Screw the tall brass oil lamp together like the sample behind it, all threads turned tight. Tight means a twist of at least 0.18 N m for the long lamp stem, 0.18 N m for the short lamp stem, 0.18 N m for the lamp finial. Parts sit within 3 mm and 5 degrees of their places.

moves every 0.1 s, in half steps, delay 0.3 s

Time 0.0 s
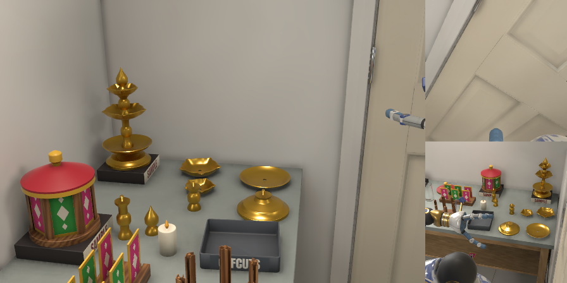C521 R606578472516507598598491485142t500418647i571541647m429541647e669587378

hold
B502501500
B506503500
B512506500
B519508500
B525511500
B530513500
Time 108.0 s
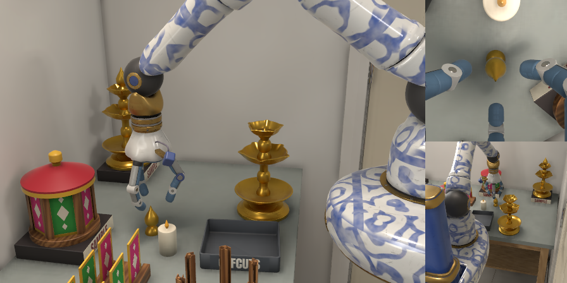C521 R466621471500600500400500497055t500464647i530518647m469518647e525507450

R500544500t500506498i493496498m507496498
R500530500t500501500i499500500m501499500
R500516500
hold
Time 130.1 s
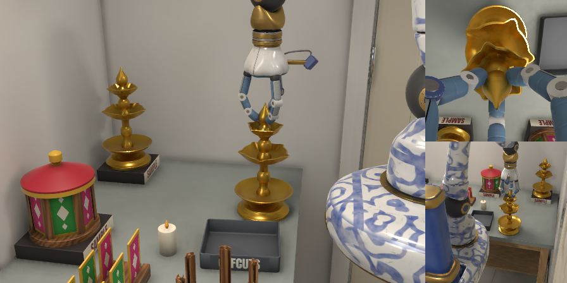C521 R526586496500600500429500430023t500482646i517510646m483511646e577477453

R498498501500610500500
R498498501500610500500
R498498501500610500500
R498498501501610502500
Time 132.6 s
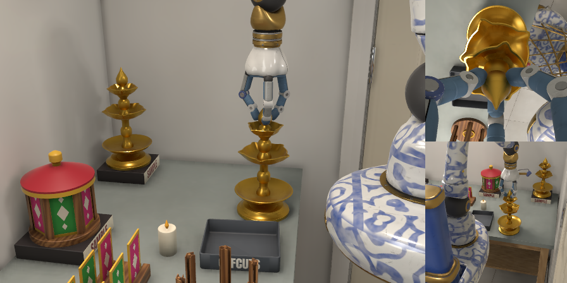C521 R526586496500600500587500450023t500481646i517510646m483510646e575477451

R500500500500464500500t500499499i501501499m499501499
R500500500502440499500t500498499i502501499m499501499
R500498500502416499500t500494500i506503500m496503500
R499498498500398500500t500494500i505502501m496503500
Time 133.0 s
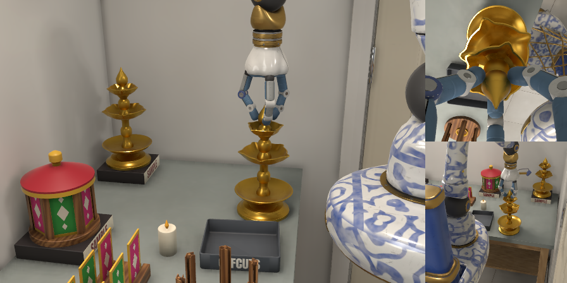C521 R526586496500600500590500456027t500479647i518511646m480510647e575477451

R500500500500392500500t500496500i503501501
R500500500500390500500t500499500m499501500
R502498499499390498500
R500498500499390498500
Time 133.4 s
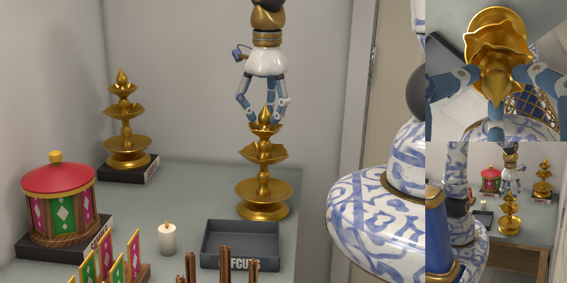C521 R525586495500600500597500526038t500473647i523514646m477513646e576477451

R501500502500390500500
R500500500500388500500
R500500500500390500500
R500500500500390500500
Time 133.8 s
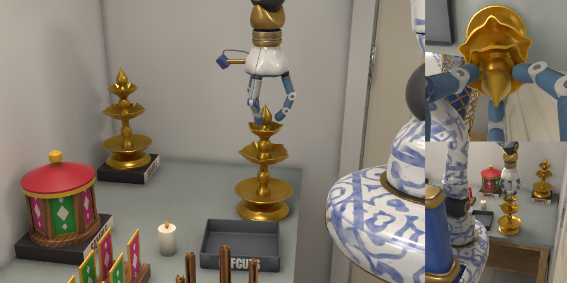C521 R526586495500600500545500589039t500473647i524514647m476514646e576477452

R500500500500390500500
R500500500500390500500
R500500500500390500500
R500500500500390500500
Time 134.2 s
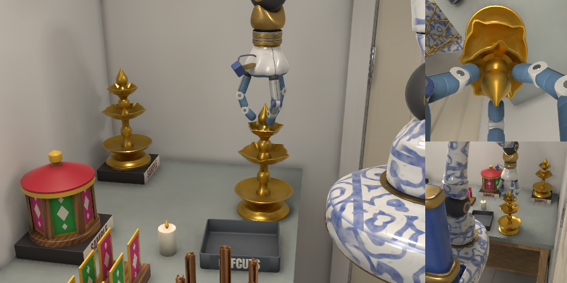C521 R526586495500600500462500592039t500473647i524514647m476514646e576477452

R500500500500390500500
R500500500499398498500
R500500500501436497500
R500500500500478500500
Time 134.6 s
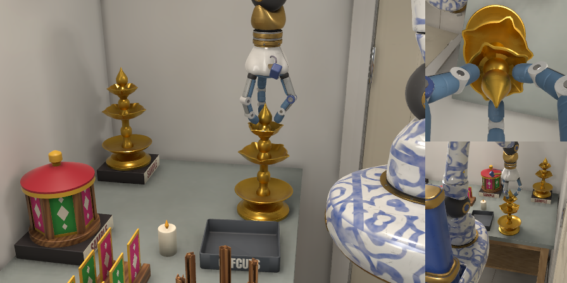C521 R526586495500600500410500543039t500473647i524514647m476514646e577477452

R500498500
hold
hold
hold
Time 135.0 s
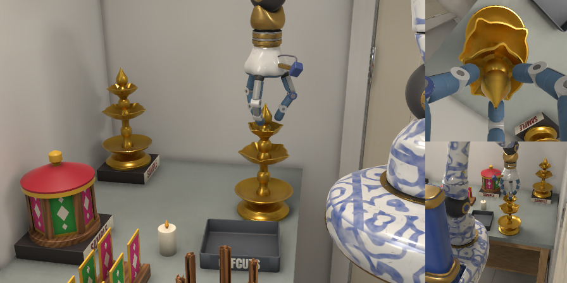C521 R526586495500600500400500494039t500473647i524514647m476514646e577477453

Rt500505500i496498500m504498500
R500500500500502500500
Rt500505500i496497500m504498500
R500500500500504500500t500505500i496497500m504497500
R500500500500508500500t500505500i496497500m504497500
R500500500500514500500t500500499i495498500m504497500
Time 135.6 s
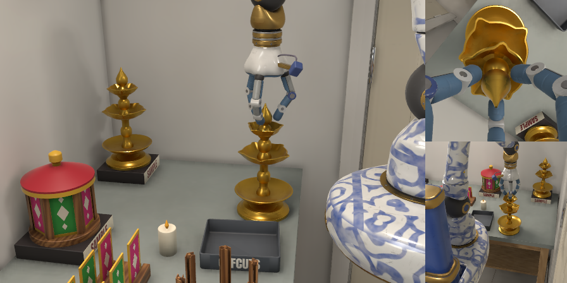C521 R526586495500600500400500495033t500476647i521512647m479513646e577477453

R498500501500536500500t500505498i493497497m506497497
R498502501500560500500t500515493i481490489m517490490
R500502500500578500500t500524487i472485480m527484481
R500500500500590500500t500526485i470484478m529483479
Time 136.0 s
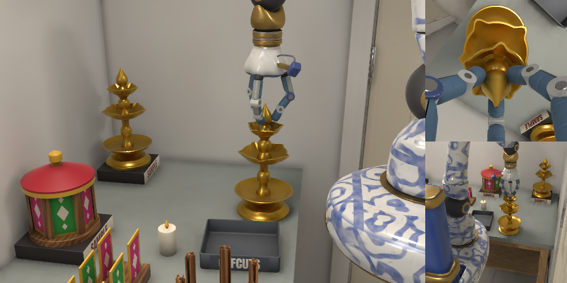C521 R526586495500600500400500501026t500479647i519510647m482511647e577477453

R500500500500596500500t500525486
R500500500500596500500
R500500500500596500500
R500500500500596500500
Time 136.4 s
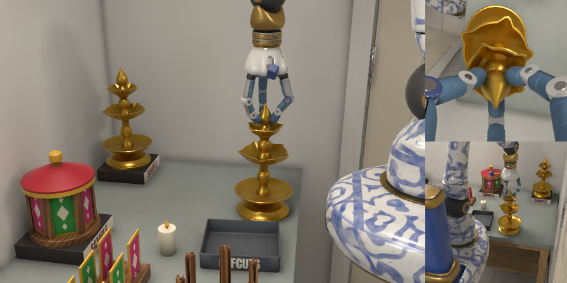C521 R526586495500600500416501555023t500481646i517509646m483510646e576477453

R500500500501596502500
R500500500501596502500
R500500500500596500500
R500498500500596500500
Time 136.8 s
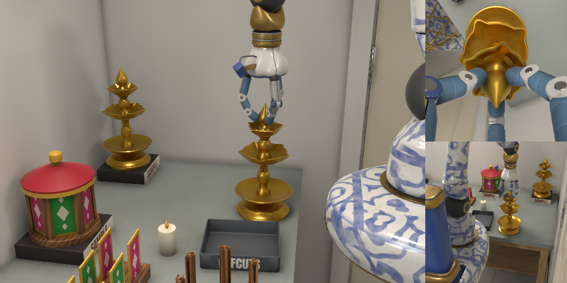C521 R526586495500600499475501597023t500481646i517509646m483510646e576477452

R498498501500590500500t500524487m526481480
R498500501500582500500
R501500502500568500500
R500498500500550500500
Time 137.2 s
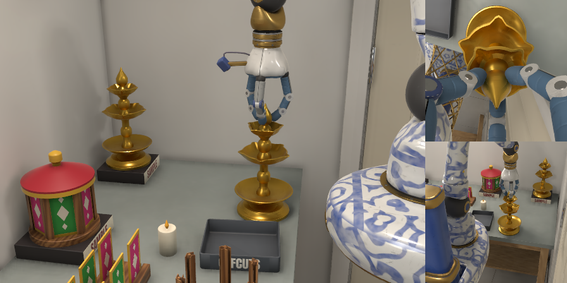C521 R526586495500600500547500588023t500481646i518509646m484511645e576477452

R498498501500528500500
Ri468486479m525479481
hold
Ri467487478m523478481
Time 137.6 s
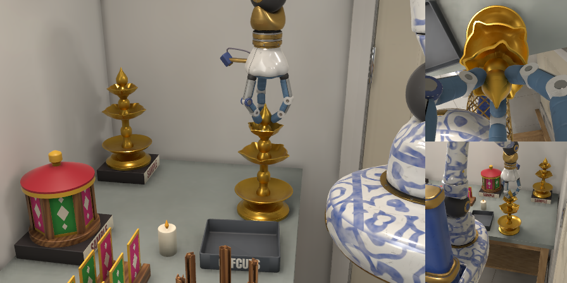C521 R526586495500600500584500554023t500481646i519508646m485512645e575477451

R499500503500504500500
R499500503500522500500
R499500503500536500500i467488478m523477481
R499500503500526500500
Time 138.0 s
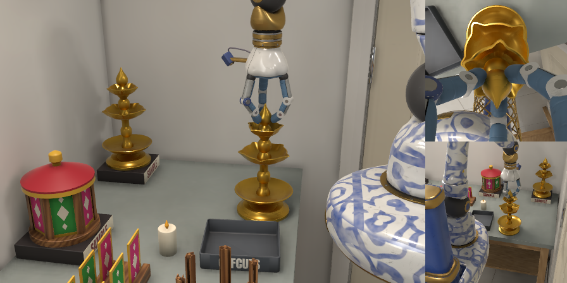C521 R526586495500600500586500551023t500481646i519507646m486512645e575477451

hold
R499500503500504500500
Rt501524487i466489478m522475481
hold
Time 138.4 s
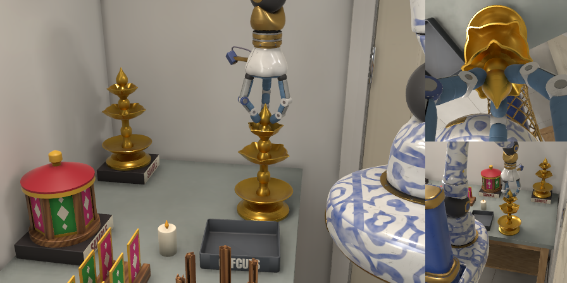C521 R526586495500600500594500535023t500481646i519507646m486512645e575477451

Rt501519491i474489485m520483486
Rt500507497i490497496m506493496
R499500503500500500500t500499500i500501500m499500500
Rt500499500i501501500m499500500
R499500503500498500500t500499500i501501500m499500500
